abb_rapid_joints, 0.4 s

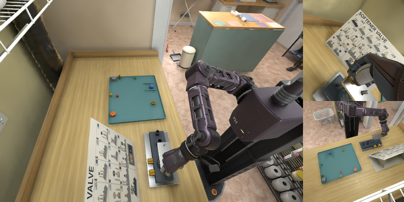R joints 113 0 -103 87 77 -69 80, 514 156 158, 0 0 -100, 98 22 0, 0, tips 19 41 99, 22 44 104, 7 52 105, -8 36 47, -18 35 43. Torso joints 752. Base. Camera 656 282 723, -17 -63 -76, -98 17 9
MoveAbsJ [113.3,0.3,-103.2,87.3,76.9,-68.5,80.2], vmax, fine, tool0;
g_MoveTo 0.0;
Set_thumb [19.1,40.6,99.1];
Set_index [22.1,43.9,104.5];
Set_middle [6.9,51.9,105.1];
Set_ring [-8.4,35.7,47.2];
Set_little [-18.3,35.3,42.8];
Set_torso [751.7];
Set_base [0.0,0.0,0.0];

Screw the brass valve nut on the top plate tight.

MoveAbsJ [114.6,-3.3,-104.0,85.0,78.3,-77.2,93.0], vmax, fine, tool0;
Set_thumb [16.8,55.8,91.2];
Set_index [16.3,28.5,98.5];
Set_middle [3.9,32.7,96.4];
Set_ring [-8.9,35.2,46.9];
Set_little [-17.9,34.5,42.6];
Set_base [-0.1,-0.1,0.0];
